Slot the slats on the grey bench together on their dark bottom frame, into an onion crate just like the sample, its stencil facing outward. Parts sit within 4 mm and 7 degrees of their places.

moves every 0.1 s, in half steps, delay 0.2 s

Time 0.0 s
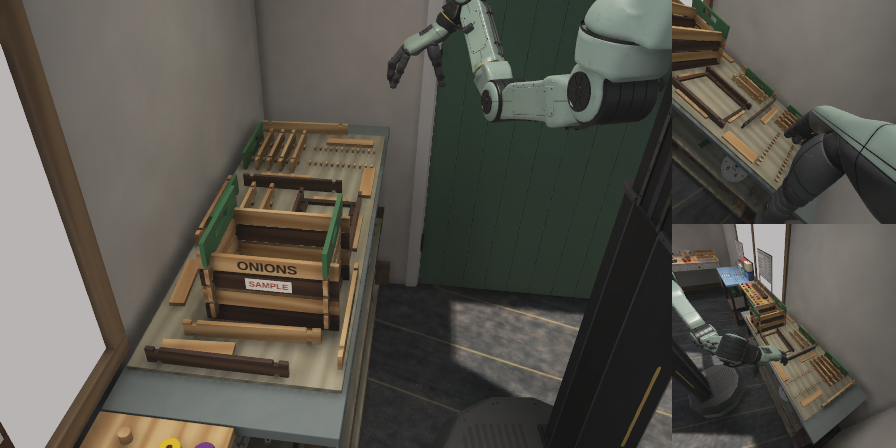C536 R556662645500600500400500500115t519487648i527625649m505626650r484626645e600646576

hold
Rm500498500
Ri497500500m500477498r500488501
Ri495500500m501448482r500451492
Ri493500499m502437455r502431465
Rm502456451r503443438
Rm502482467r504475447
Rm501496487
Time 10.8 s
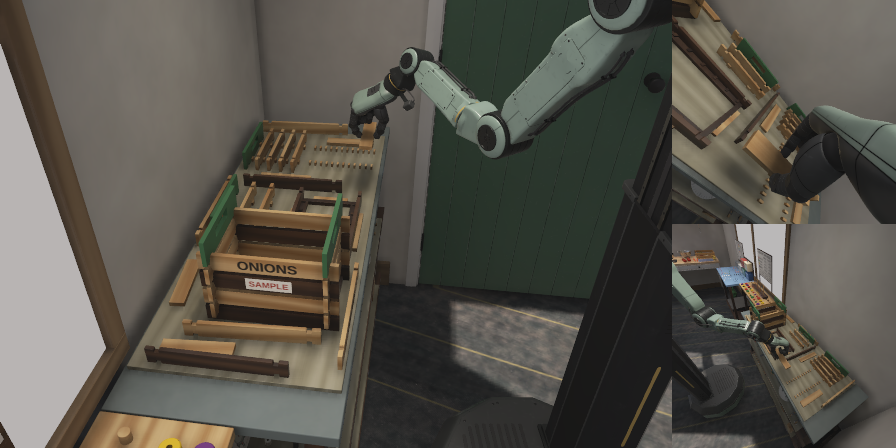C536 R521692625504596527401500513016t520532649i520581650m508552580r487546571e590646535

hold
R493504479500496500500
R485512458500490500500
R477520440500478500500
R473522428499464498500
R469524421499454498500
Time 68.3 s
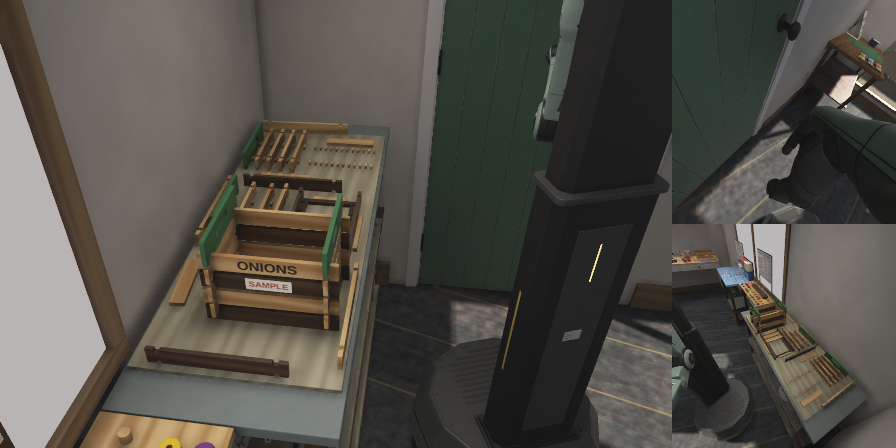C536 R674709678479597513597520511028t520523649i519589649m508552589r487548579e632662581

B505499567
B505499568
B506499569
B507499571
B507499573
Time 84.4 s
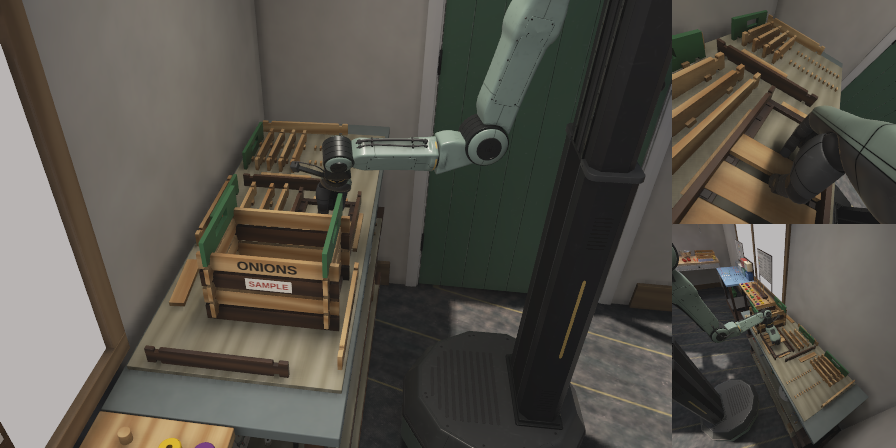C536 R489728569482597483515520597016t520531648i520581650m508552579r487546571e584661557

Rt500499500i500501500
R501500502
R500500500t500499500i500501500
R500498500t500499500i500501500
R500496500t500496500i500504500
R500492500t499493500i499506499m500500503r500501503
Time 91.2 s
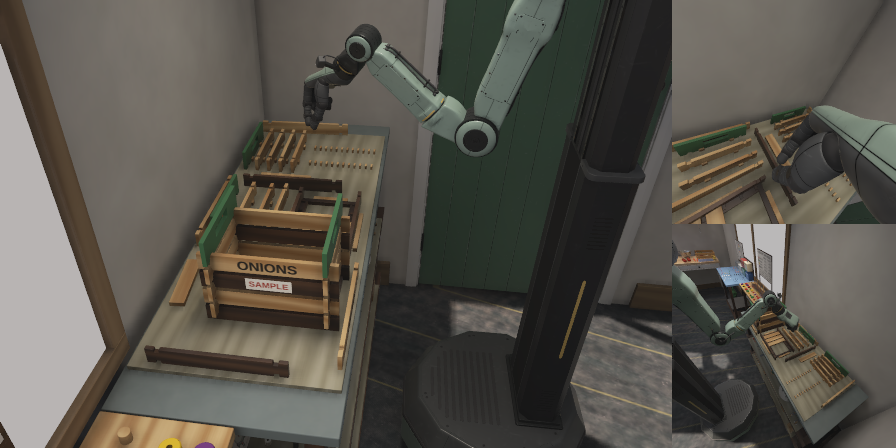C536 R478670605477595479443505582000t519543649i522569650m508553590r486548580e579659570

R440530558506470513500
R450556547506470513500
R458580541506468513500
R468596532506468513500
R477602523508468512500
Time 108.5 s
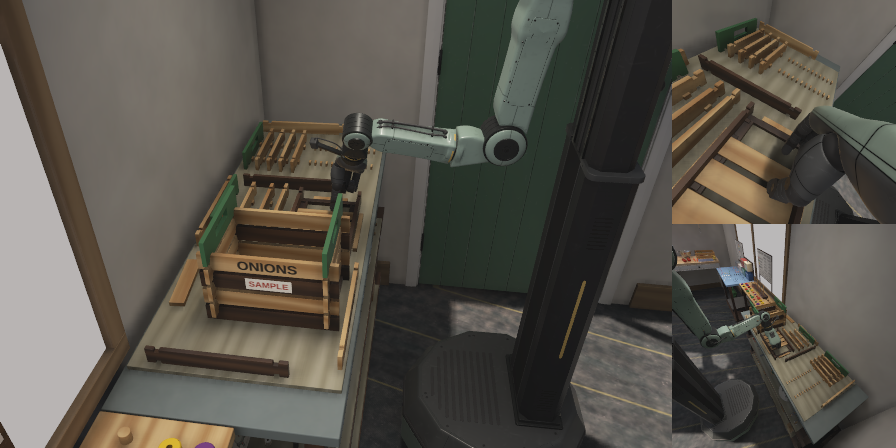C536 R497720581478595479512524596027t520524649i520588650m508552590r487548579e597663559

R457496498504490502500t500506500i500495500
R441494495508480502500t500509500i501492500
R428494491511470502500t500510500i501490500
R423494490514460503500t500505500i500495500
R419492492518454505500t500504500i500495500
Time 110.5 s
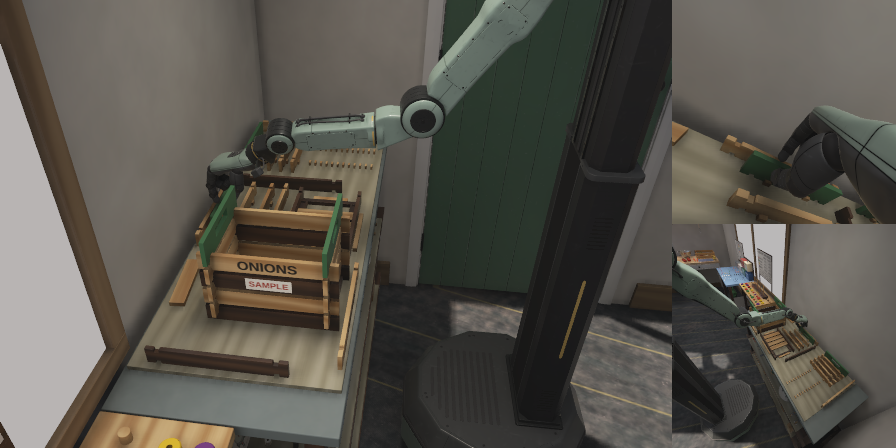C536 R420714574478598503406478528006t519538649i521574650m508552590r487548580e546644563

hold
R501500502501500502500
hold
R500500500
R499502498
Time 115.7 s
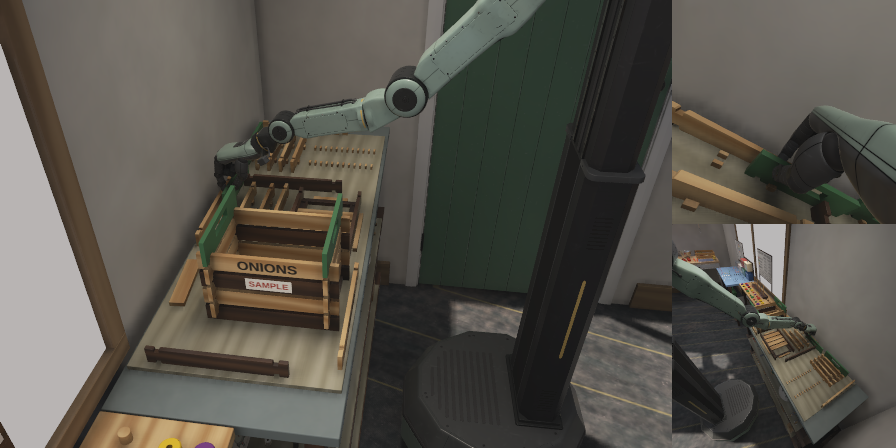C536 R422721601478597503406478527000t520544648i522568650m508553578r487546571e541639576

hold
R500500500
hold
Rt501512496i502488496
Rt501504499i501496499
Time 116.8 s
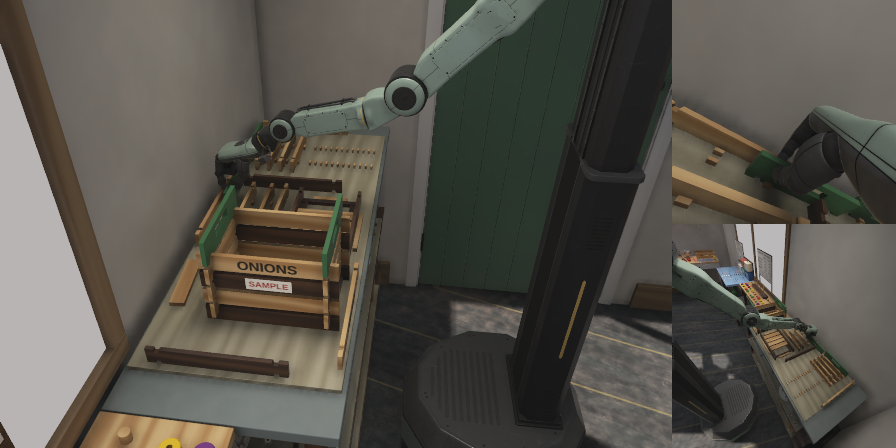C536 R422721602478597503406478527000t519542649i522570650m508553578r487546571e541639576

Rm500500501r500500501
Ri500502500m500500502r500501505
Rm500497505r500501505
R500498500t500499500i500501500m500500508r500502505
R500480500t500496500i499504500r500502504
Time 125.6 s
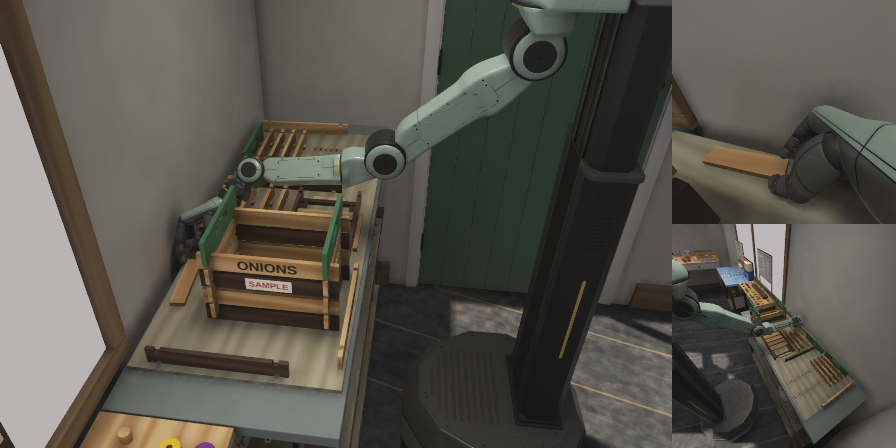C536 R409731533491576436401496509017t520530649i520580650m508553580r487546571e528675565

R503500498
R505500497500498500500
R510500493500494500500
R515500490500492500500
R519500489504492499500
R523498491507492500500
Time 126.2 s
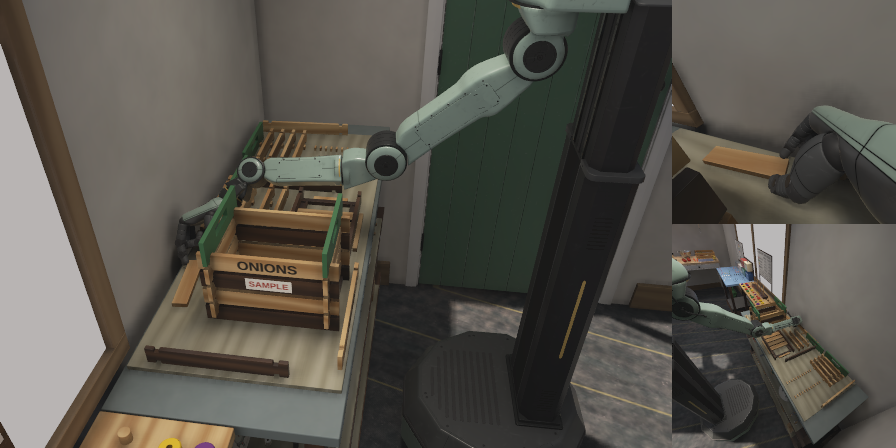C536 R411731532493576436400496506017t520530649i520580651m508553580r487546571e530677564

R529498500514494500500
R531496510523498499500
R531496517528500498500
R528498522529502500500
R522498528529504500500
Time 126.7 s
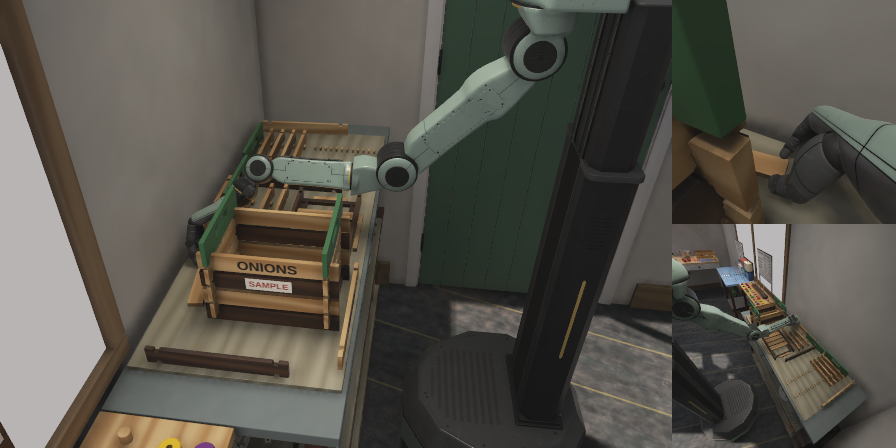C536 R419731534495586450400496502017t520530649i520579650m508553580r487546571e537685562

R519504535528504498500t500506499
R513506540523504499500t499501500i501496499
R505508543520502498500t497498500
R505508543517502496500t499501500i501496499
R503500539513502498500t500502499
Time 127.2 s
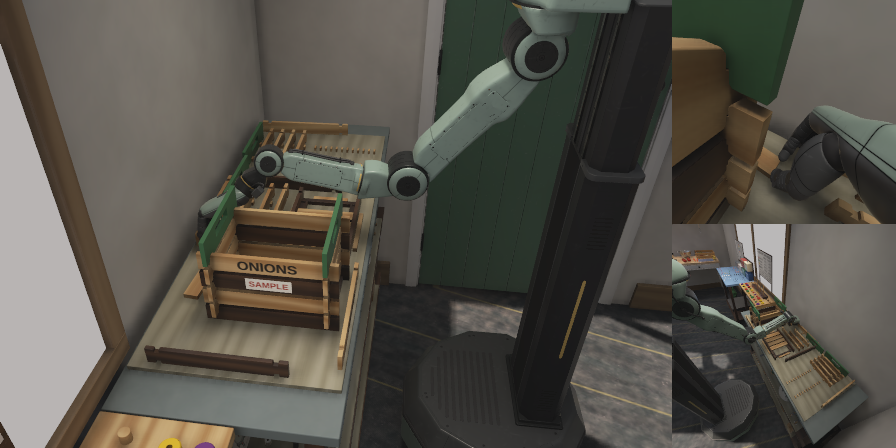C536 R423731544493596471400495504006t520537647i522572649m508553580r487546571e542689561

R502498528510500500500
R501500512504500499500
R499500503
hold
R500500500t499493502i498510501m499500510r500501507
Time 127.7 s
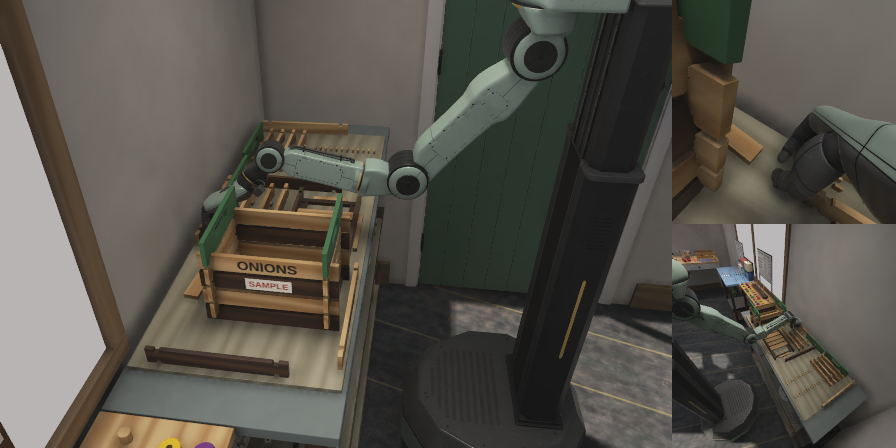C536 R423731551494597478400495505003t520540646i522570648m508553580r487546571e542688562

Rt500489502i498513501
R500502500t500487502i498514501r500502505
R500500500t500491501i499509501m500500502r500502503
hold
R500498500
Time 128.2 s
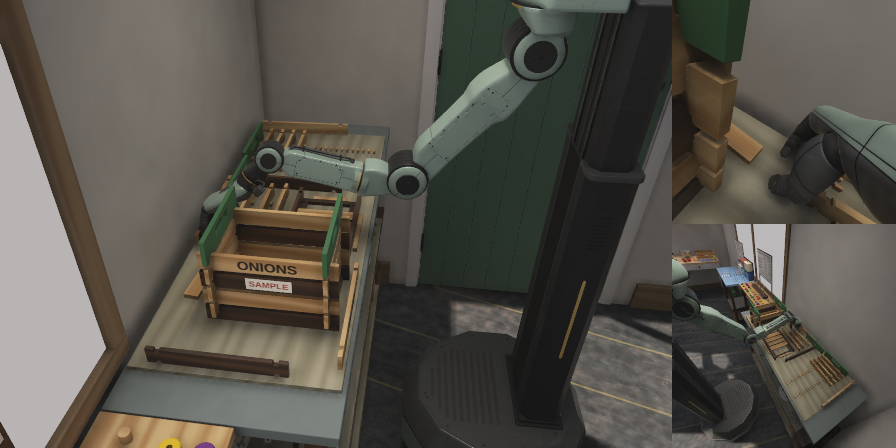C536 R423731551494597478400495505023t520527649i520586650m508553590r487548578e542688562

R500496500
R500492500
R500490500
R500486500
R500484500
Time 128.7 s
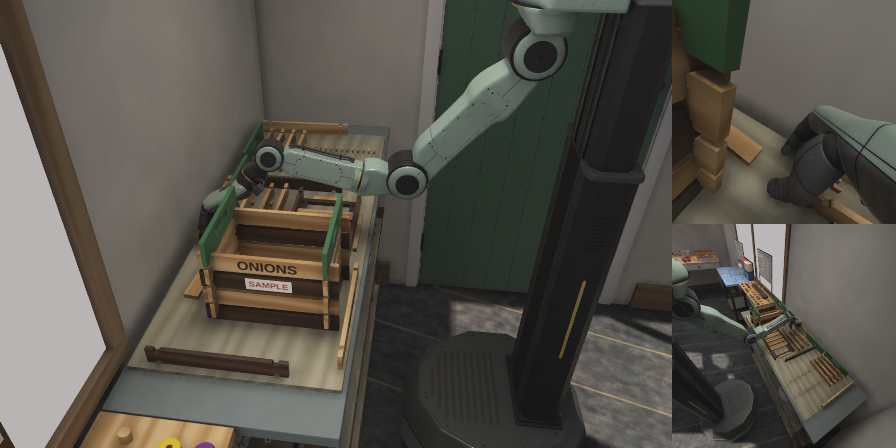C536 R423729551494597478400495505026t519525649i520588650m508552590r487548580e542688562

R500490500
hold
hold
R500484500497500499500
R501468497496502501500t500499500
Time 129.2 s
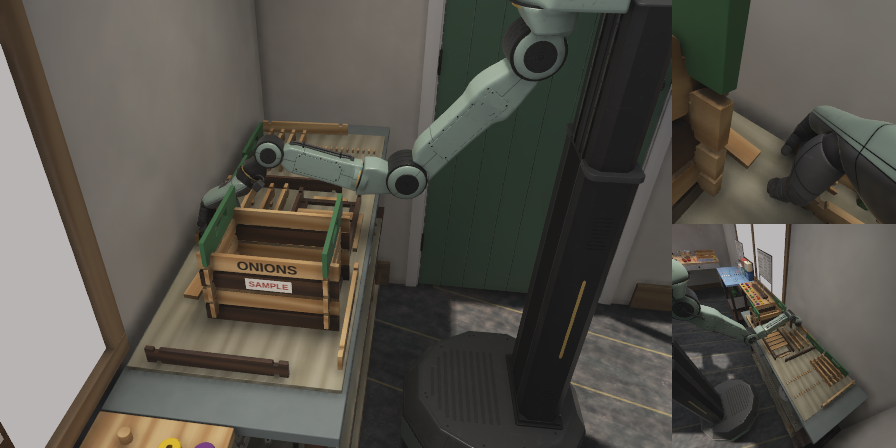C536 R423727551494597478400495505026t519525649i520588650m508552590r487548580e542688562

R499466491490506500500
R497476482483508500500
R495490472477512501500
R495506462473514499500
R496514459473514499500
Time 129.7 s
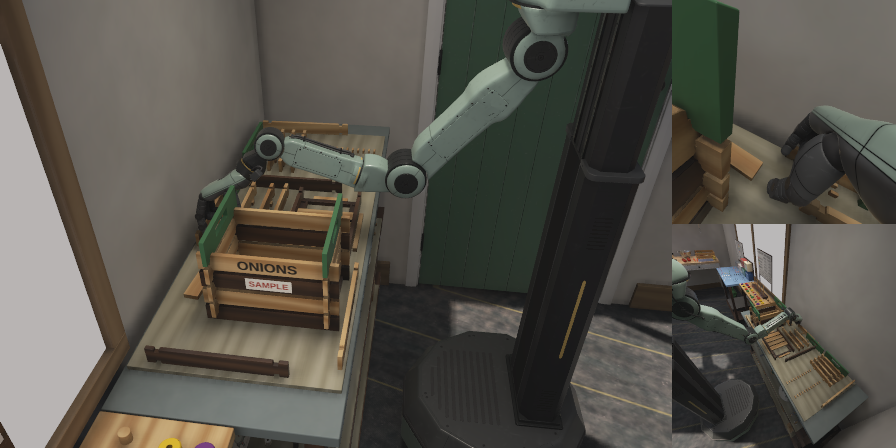C536 R423721546492594466401496512027t519524649i520588650m508552590r487548580e542688562

R495516462474514501500
R497516468481510501500
R497510475488506501500
R500504486493502500500
R499502496
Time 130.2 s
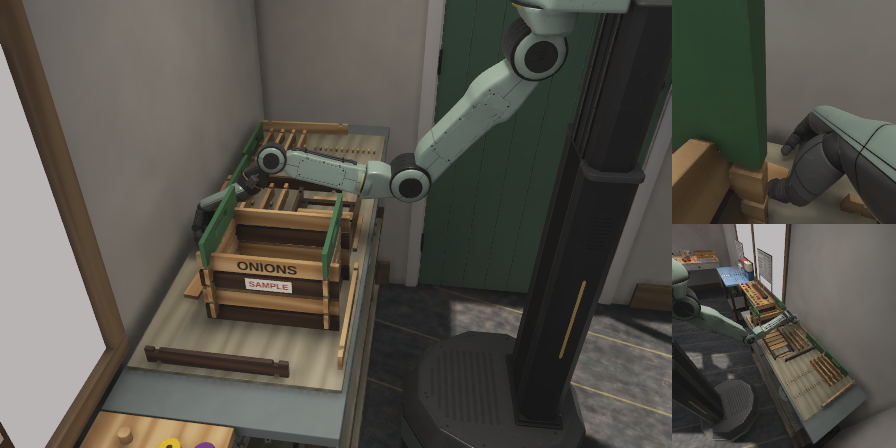C536 R421724536488585449403500523027t519524649i520588650m508552590r487548580e544690560

hold
hold
R500510500
R502522499
R502526499500502500500
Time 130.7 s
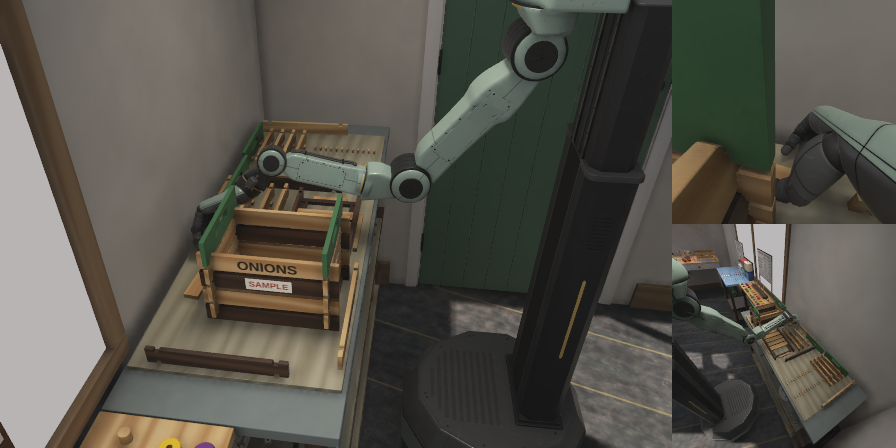C536 R421725535488585448403500523027t519524649i520588650m508552590r487548580e544690560

R500524500
R500520500
R500514500
R500508500
R501506502
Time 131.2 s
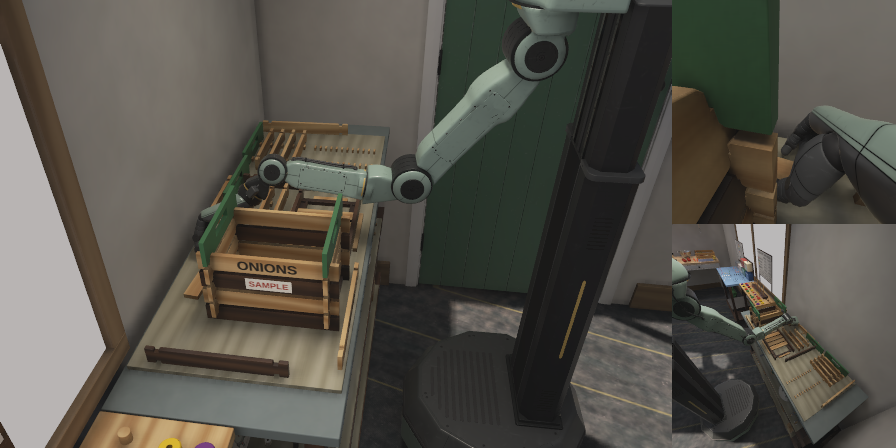C536 R421731535488585448403500524027t519524649i520588650m508552590r487548580e545690560

hold
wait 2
Rt499505500i500495500
Rt499506500i500494500
Ri500494500
R499502498t499507500i500493500
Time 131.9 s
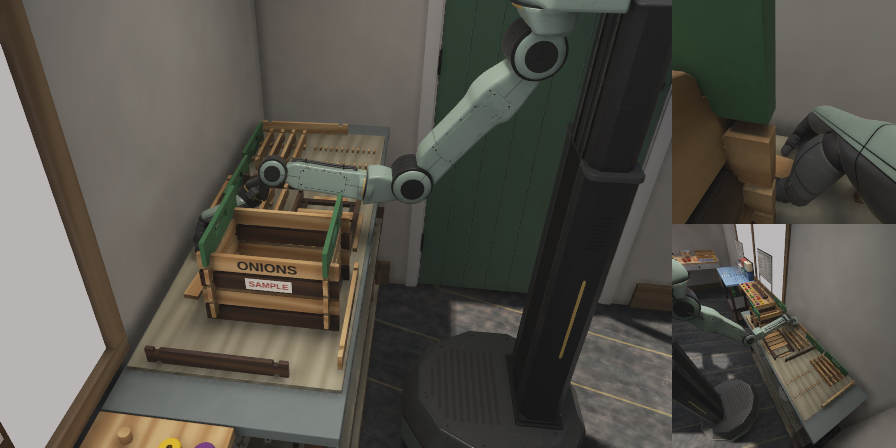C536 R421731536488585448403500524025t520525649i520585650m508552590r487548580e545690560

Rt499507499i500493499
Rt499504499i500498499
Rt500510498i501491498m500500499r500500499
Rt500518496i502484496m500500496r500500496
Rt501524494i503479494
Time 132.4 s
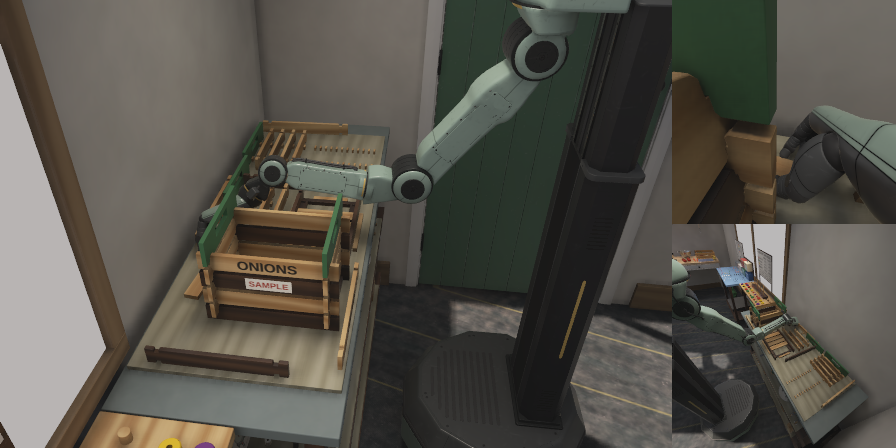C536 R422731535488585448403501524019t520528649i520580650m508552590r487548580e545690560

Rm500500496r500500496
Rt501524494i503480494m500500496r500500497
Rm500500496r500500497
Rm500500496r500501497
hold
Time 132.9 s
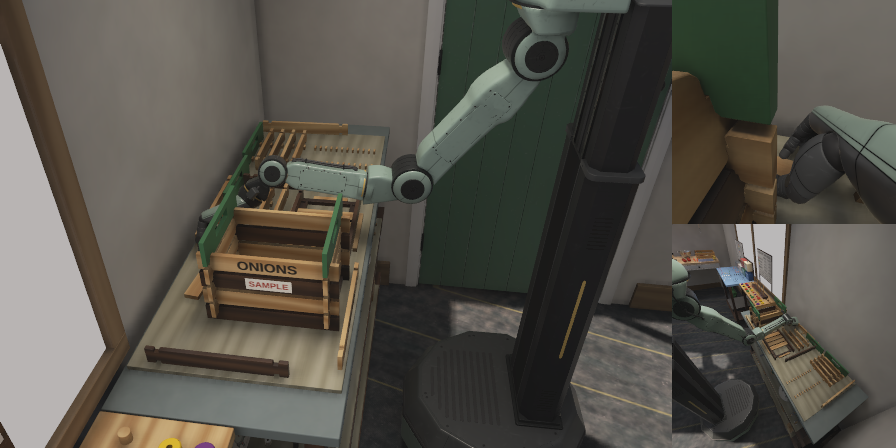C536 R421731535488585448403500524017t520529649i520578650m508553583r487548574e545690560

Rm500500496r500501497
Rr500497499
Rr500497499
hold
Rr500498501
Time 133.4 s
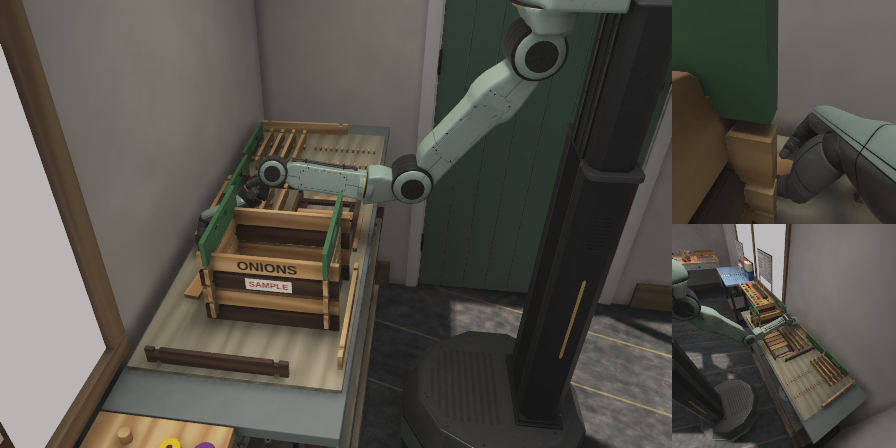C536 R421731535488585448403500524017t520529649i520578650m508553578r487548570e545690560

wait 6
R499502503503500501500
R499500506504498499500
R500500510506498498500
R501498516511500498500
R504498519513498498500
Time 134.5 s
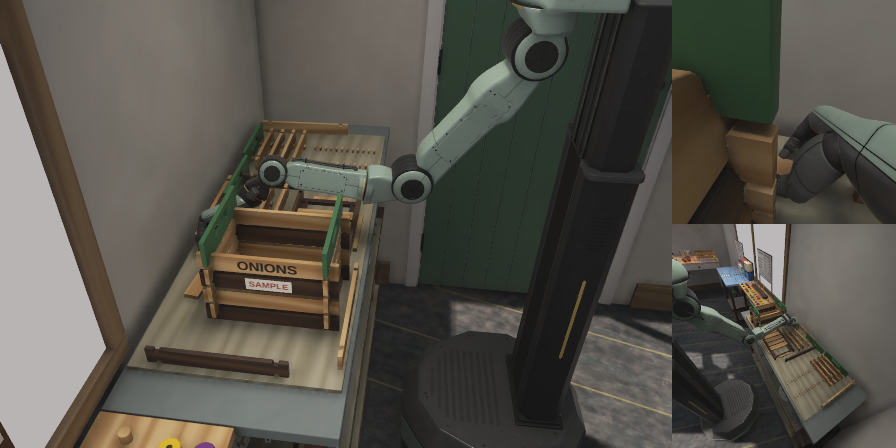C536 R421731536489586450403500523017t521529649i520578650m508553578r487545571e544690560

R502498520515498497500
R501498523519498496500
R501498526521498495500
R501498526521496495500
R501500526521496495500
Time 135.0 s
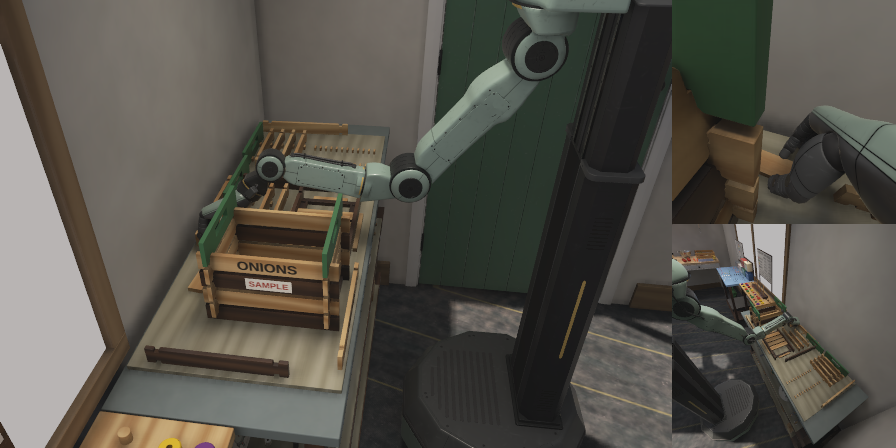C536 R422731542492592463402500522017t520529649i520578650m508553578r487545571e543689560

R501500523521498495500
R502500520519498496500
R501500519516496499500
R501500516513498498500
R502502513509500496500
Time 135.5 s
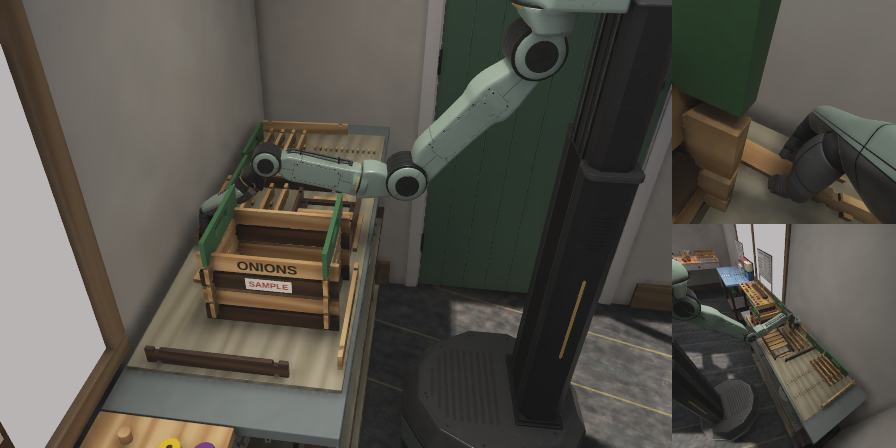C536 R423731550496598480402500519017t520529649i520578650m508553578r487545571e541687559

R500504507506498498500
hold
R501504502
hold
hold
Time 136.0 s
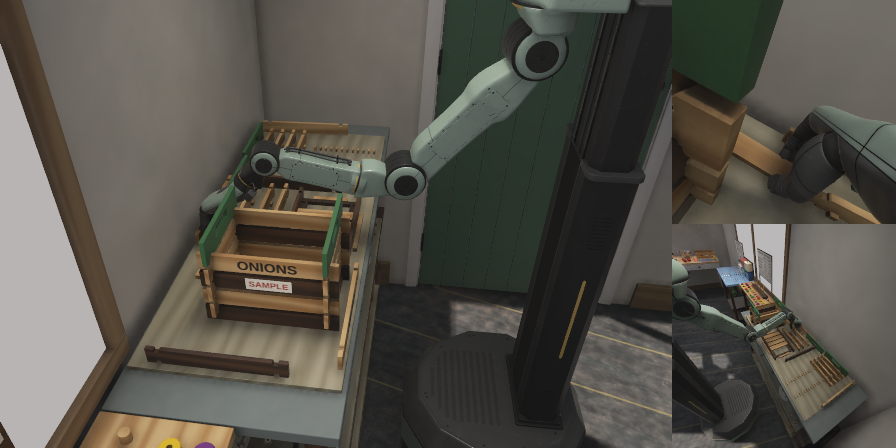C536 R423731552498599486402500518017t521530649i520578650m508553578r487545571e540687559

Rt500512498i502489498
Rt499500500i500499500
Rt500499500i500500499
Ri500500499
R500502500t500499500i500501500
R500498500
R500494500t499495500i499504500m500500501
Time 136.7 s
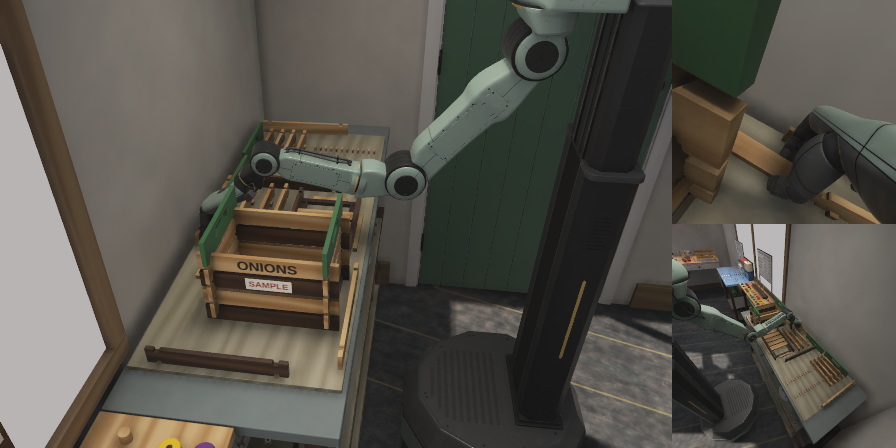C536 R423731552498599486402500518020t521528649i520581650m508553578r487545571e540687559

R500490500t499494499i499508499m500500506r500501504
R500486500t499496499i499506499m500500507r500502505
R499484498t499500500i500503500m500500507r500503506
R499490498t499502500m500500506r500502505
R500496500m500500503
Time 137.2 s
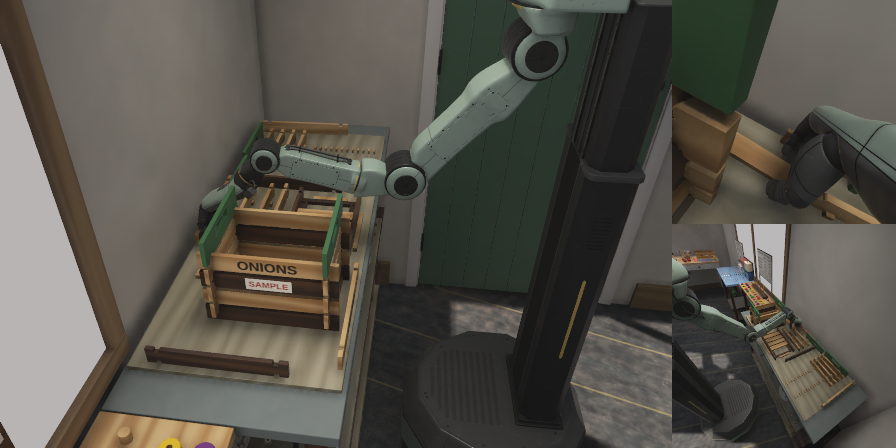C536 R423729552497599486402500518029t520522649i519588650m508552585r487547576e540687559

Rm500500503
hold
R502498499
R500486500
R499472498497500499500
R499468496491502501500
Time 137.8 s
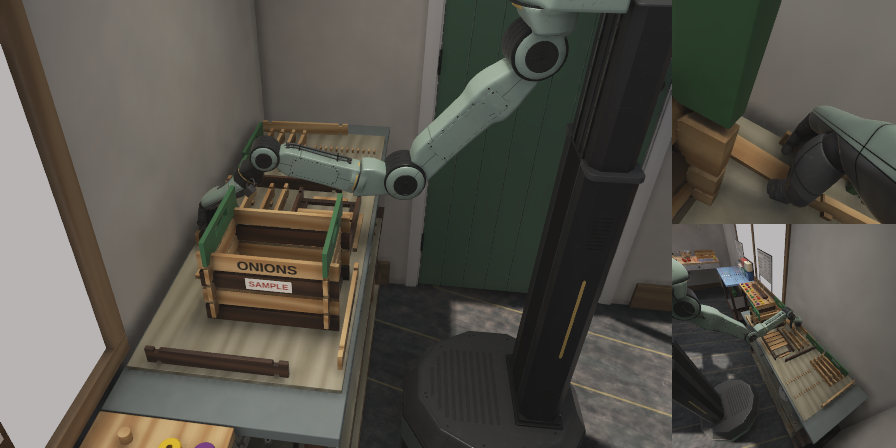C536 R423727552497599486402500518027t519524649i520588650m508552589r487548579e540687559

R500474493485502503500
R499486484481502504500
R496498476481502504500
R494508470479500505500
R494514467479500505500
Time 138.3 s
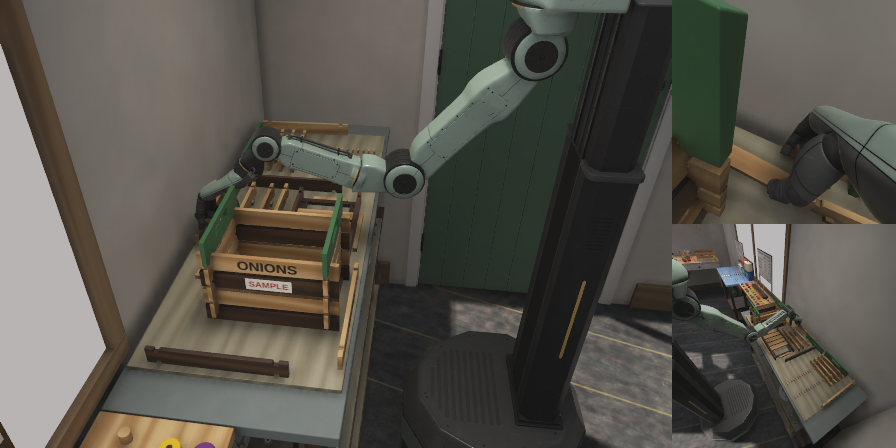C536 R422721548495596473402500519027t519524649i520588650m508552589r487548579e540687560

R495514472482502503500
R497510478487502502500
hold
R501502497
hold
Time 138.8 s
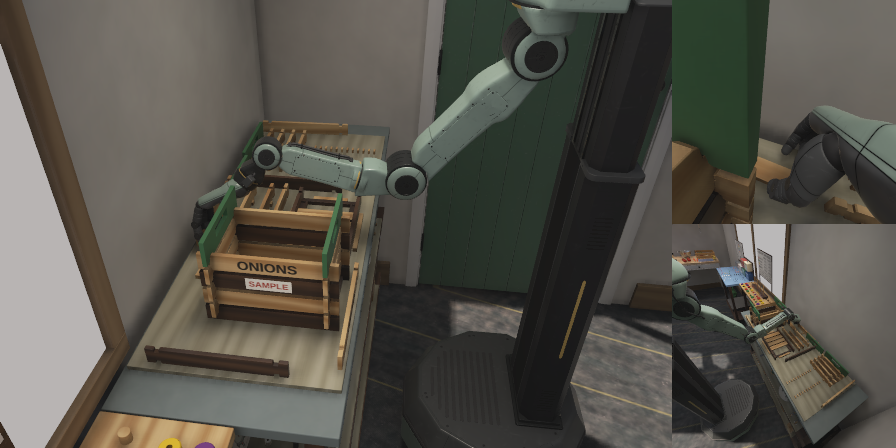C536 R421724541492591460402500520027t519524649i520588650m508552589r487548579e541688560

hold
R500510500
R500522500
R500526500
R500524500
R500520500
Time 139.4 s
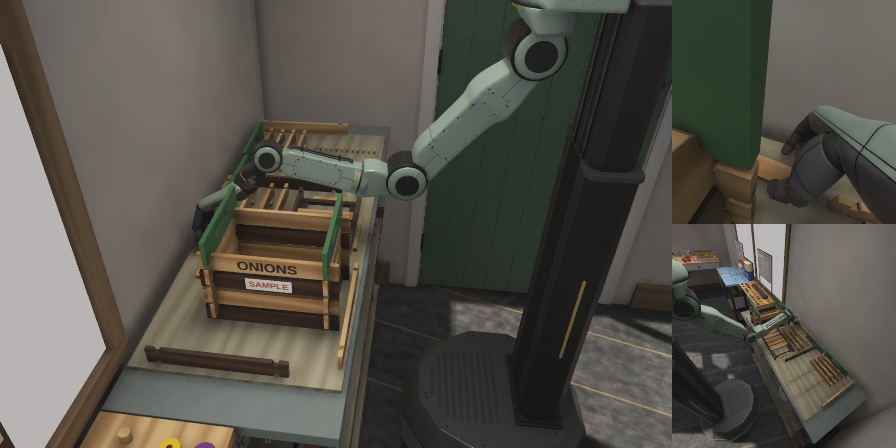C536 R421727541492591460402500520027t519524649i520588650m508552589r487548579e542688560

R500514500
R500510500
hold
hold
R500502500t500501500i500498500
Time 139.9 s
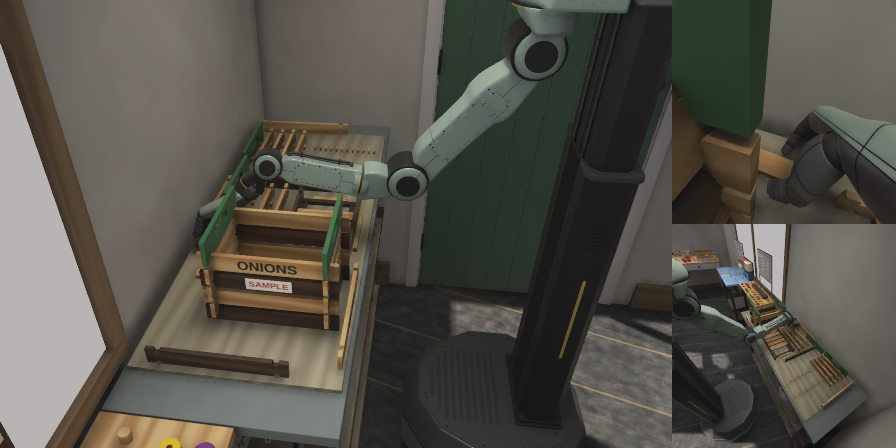C536 R421731541492591460402500520027t519524649i520588650m508552589r487548579e542688560

Rt500505500i500495500
Ri500495500
Rt500505500i500495500
Rt500505500i501495500
Rt500505500i501495500
Rt500506500i501494500
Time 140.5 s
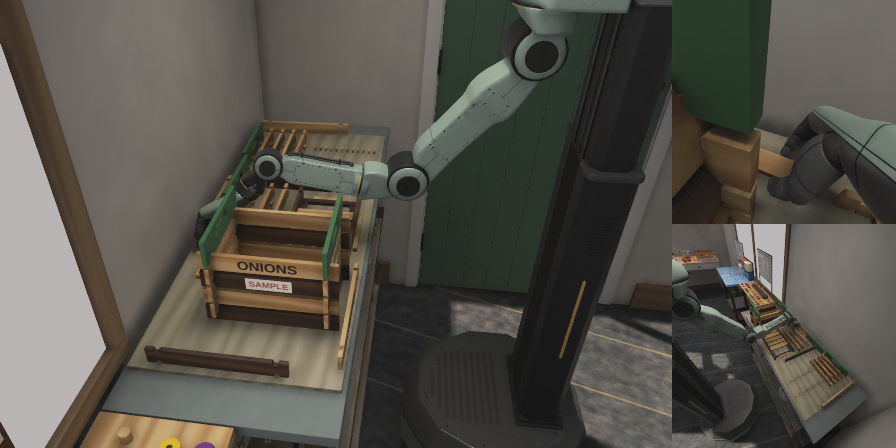C536 R421731541492591460402501520021t520527649i520583650m508552589r487548579e542688560

Rt500503499i500498499
Rt500509498i500494498m500500499r500501499
Rt500515497i501488497m500500496r500500496
Rt501518496i502486497
Rm500500496r500500496
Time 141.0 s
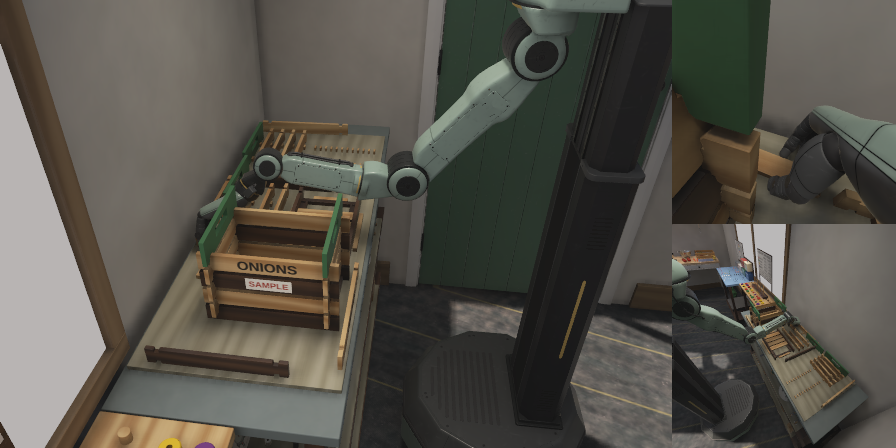C536 R421731541492591460402501520018t520528649i520579650m508552589r487549579e542688560

Rt501518496i502485496m500500496r500500497
Rm500500496r500500497
Rm500500496r500501497
Rm500500497r500497499
Rr500497499
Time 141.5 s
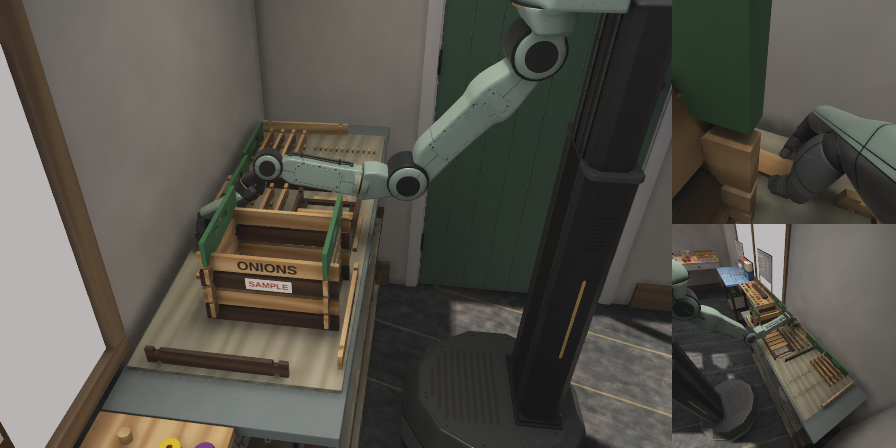C536 R421731541492591460402501520017t520529649i520579650m508552582r487548573e542688560

hold
hold
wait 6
R500498500
R500488500e502488499
R499474498e502472499
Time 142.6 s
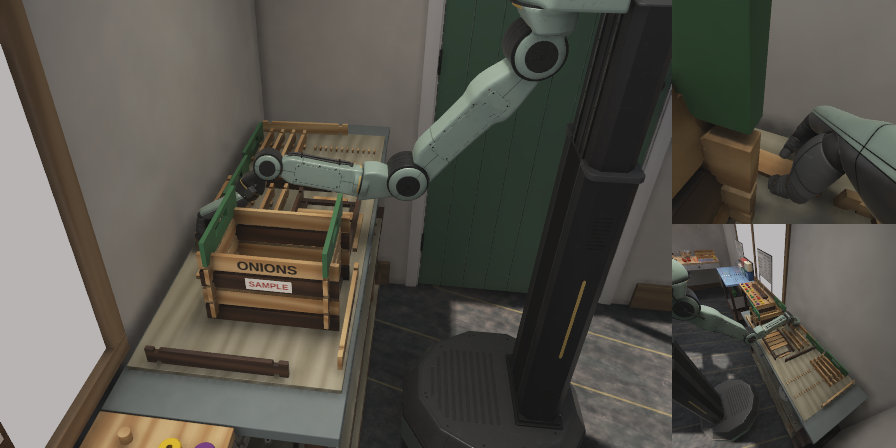C536 R421731541492591460402501520017t520530649i520579650m508552580r487546571e542688560

R499460498e500462500
R502450499e500460500
R501448502e500460500
R500456500e500460500
R498460501e500460500
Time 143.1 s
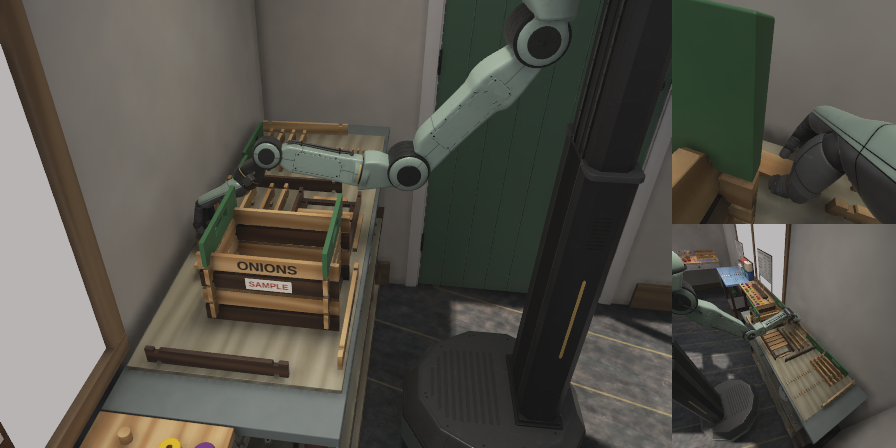C536 R421720541492591460402500520017t520530649i520579650m508552580r487546571e542679560

R500464500e500460500
R500460500e500460500
R500460500e500460500
R500460500e500460500
R500462500e500460500
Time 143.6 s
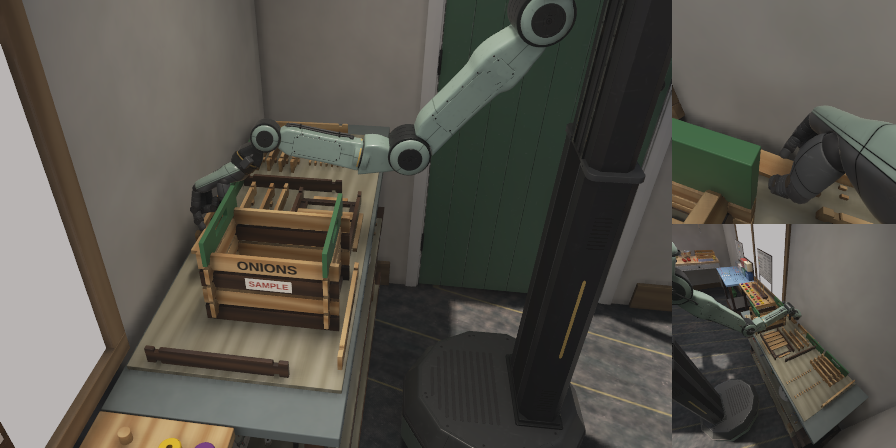C536 R421709541492591460402500520017t520530649i520579650m508552580r487546571e542668560

R500462500e500460500
R500460500e500460500
R500464500e500460500
R500476500e503464501
hold
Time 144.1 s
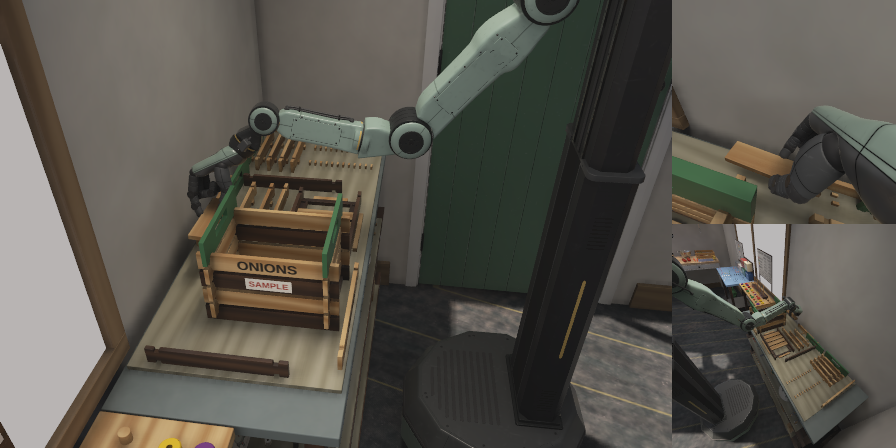C536 R421699541492591460402500520017t520530649i520579650m508552580r487546571e542656560

hold
hold
R500496500
hold
R502500503
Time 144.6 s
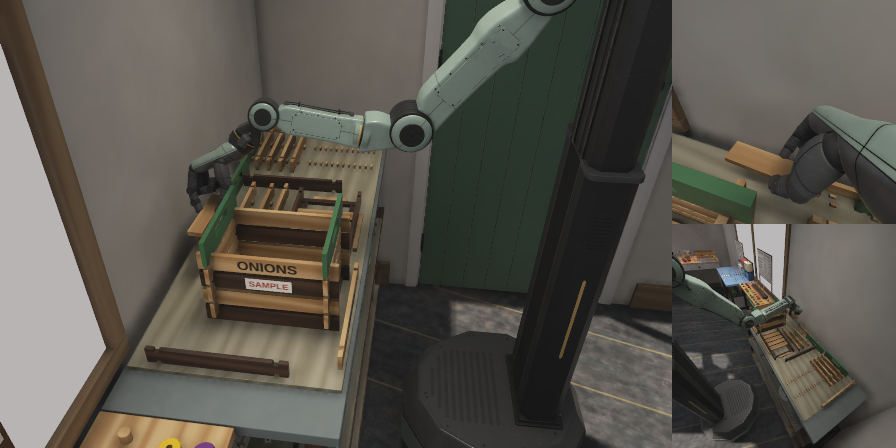C536 R421698541492591460402500520017t520530649i520579650m508552580r487546571e542654560

R514506517500502500500
R526510533499508498500
R540518550498520497500
R549520564495534496500
R559524568494544495500
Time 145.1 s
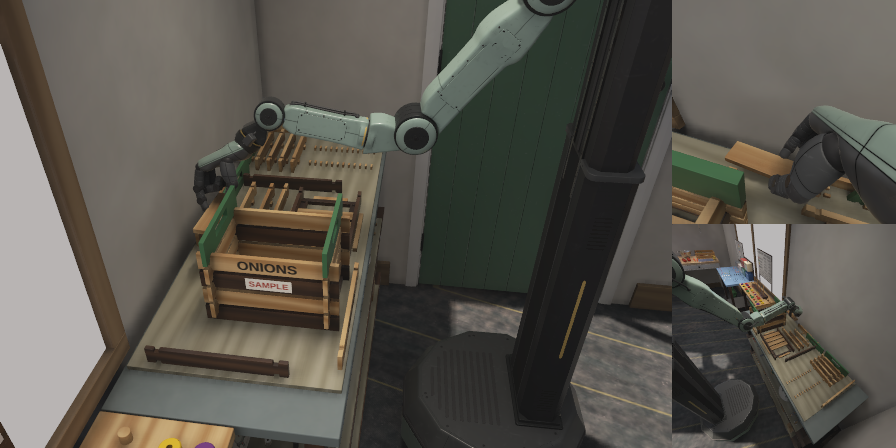C536 R426700548490591460404501528017t520530649i520579650m508552580r487546571e548658562

R567526568494550492500
R573526564493552490500
R577522559493554490500
R582520555494554492500
R584520551494552492500
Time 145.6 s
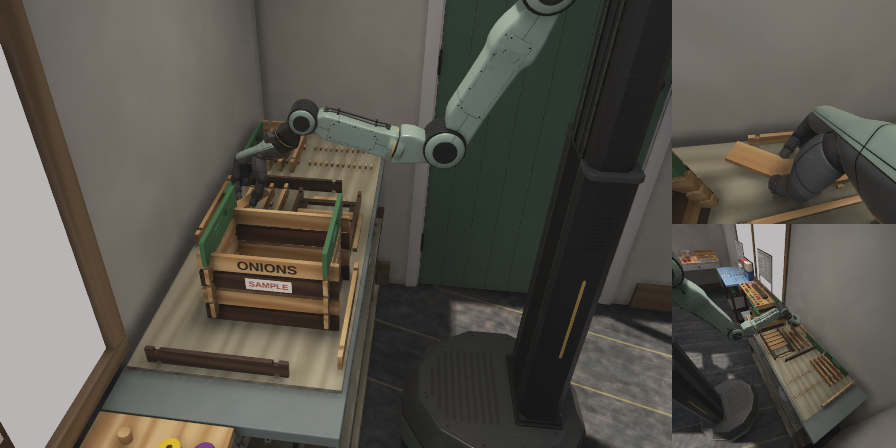C536 R444706566477590462427511568017t520530649i520579650m508552580r487546571e567668562

R588520546493552490500
R588518543493554490500
R589518541495554489500
R591518540495552489500
R589516538493552490500
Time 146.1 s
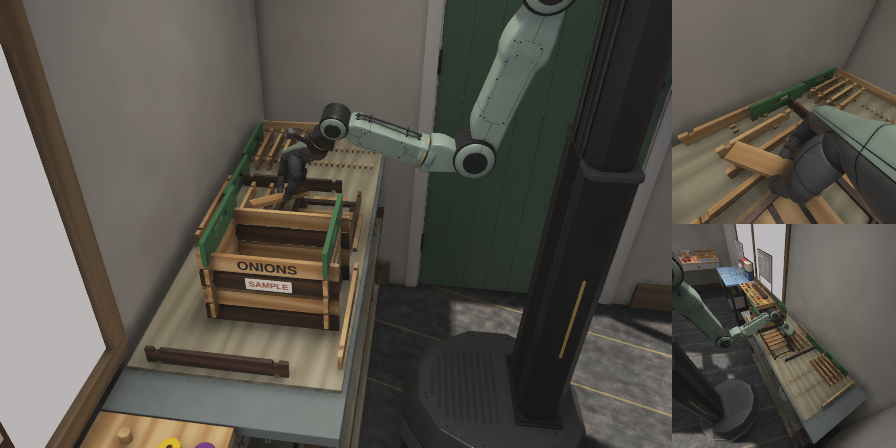C536 R468711580467589470470520593017t520530649i520579650m508552580r487546571e584674561

R585516536493550490500
R578514531496540491500
R568512528497530492500
R553510524498520497500
R537508515499510498500
